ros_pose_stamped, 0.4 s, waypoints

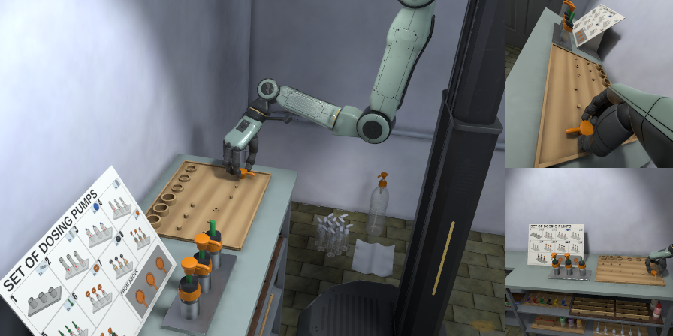R 517 14 37, 0 0 -100, 62 79 0, 29, tips 19 29 149, 31 77 150, 8 78 150, -13 48 79. Camera 267 1446 883, 13 -86 -50, -98 -17 4
pose: {position: {x: 0.5171, y: 0.0136, z: 0.0373}, orientation: {x: 0.327, y: 0.945, z: 0.000, w: 0.001}}
gripper: {position: 0.0293}
thumb: {thumb_x: 0.0192, thumb_y: 0.0294, thumb_z: 0.1488}
index: {index_x: 0.0311, index_y: 0.0771, index_z: 0.1505}
middle: {middle_x: 0.0078, middle_y: 0.0784, middle_z: 0.1500}
ring: {ring_x: -0.0132, ring_y: 0.0483, ring_z: 0.0793}

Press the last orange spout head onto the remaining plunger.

pose: {position: {x: 0.5170, y: 0.0136, z: 0.0373}, orientation: {x: 0.327, y: 0.945, z: 0.000, w: 0.001}}
gripper: {position: 0.0124}
thumb: {thumb_x: 0.0201, thumb_y: 0.0413, thumb_z: 0.1459}
index: {index_x: 0.0302, index_y: 0.0700, index_z: 0.1485}
middle: {middle_x: 0.0078, middle_y: 0.0732, middle_z: 0.1484}
ring: {ring_x: -0.0132, ring_y: 0.0483, ring_z: 0.0753}
